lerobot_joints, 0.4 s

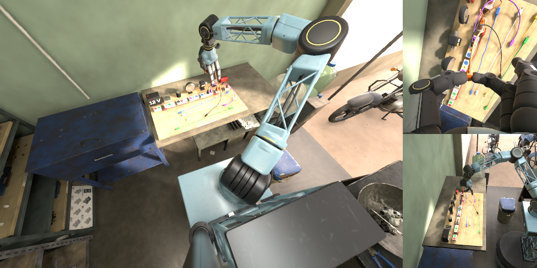R joints 57 57 80 96 113 -70 14, 786 -131 285, 22 -5 -97, -91 -37 -18, 5, tips 0 -16 157, 30 94 176, 0 12 160, -30 95 177. Torso joints 555. Camera 4 181 851, 49 -17 -86, -33 -94 0
{"j1.pos": 57.4, "j2.pos": 56.7, "j3.pos": 80.5, "j4.pos": 96.3, "j5.pos": 112.9, "j6.pos": -69.9, "j7.pos": 14.0, "grip.pos": 3, "thumb_x.pos": 0.0, "thumb_y.pos": -16.4, "thumb_z.pos": 156.7, "index_x.pos": 30.3, "index_y.pos": 94.5, "index_z.pos": 176.2, "middle_x.pos": 0.0, "middle_y.pos": 12.0, "middle_z.pos": 159.9, "ring_x.pos": -30.3, "ring_y.pos": 94.9, "ring_z.pos": 176.5, "t1.pos": 555.0}

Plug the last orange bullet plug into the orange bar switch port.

{"j1.pos": 47.0, "j2.pos": 52.6, "j3.pos": 66.1, "j4.pos": 105.2, "j5.pos": 84.7, "j6.pos": -66.3, "j7.pos": 28.4, "grip.pos": 0, "thumb_x.pos": 0.0, "thumb_y.pos": 0.4, "thumb_z.pos": 146.7, "index_x.pos": 30.3, "index_y.pos": 94.4, "index_z.pos": 176.2, "middle_x.pos": 0.0, "middle_y.pos": -16.5, "middle_z.pos": 139.4, "ring_x.pos": -30.3, "ring_y.pos": 94.9, "ring_z.pos": 176.6, "t1.pos": 554.7}
